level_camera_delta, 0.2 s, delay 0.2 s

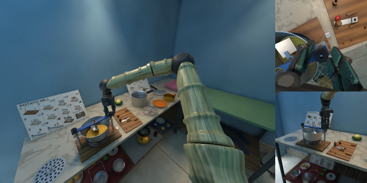R -217 473 577, 0 100 0, 100 0 -2, 42. Camera 674, 0 45 90, 100 0 0

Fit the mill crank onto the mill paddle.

R510459510504490500500
